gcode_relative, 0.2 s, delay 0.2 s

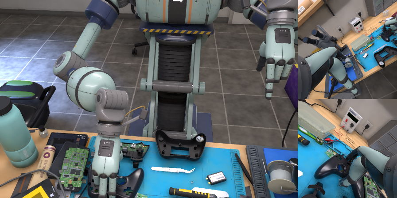R 685 -132 770, 7 -4 -100, 100 1 7, 72, tips 15 3 125, 24 90 126, 6 90 125, -10 40 66. L 476 235 975, 0 0 -100, -100 0 0, 72, tips 15 12 123, 16 -105 124, 6 -44 74, -10 -40 66. Camera 1050 12 1388, -75 -10 -65, -12 99 -1

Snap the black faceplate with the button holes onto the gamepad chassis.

T1 G91 G1 X0.4 Y-0.1 Z0.4 A0.0 B0.0 C0.0 S63.6
T1 M100 (thumb) 0.0 1.0 0.0
T1 M100 (index) 0.0 -1.4 0.0
T1 M100 (middle) 0.0 -2.2 0.0
T2 G91 G1 X0.0 Y0.0 Z0.0 A0.0 B0.0 C0.0 S71.7
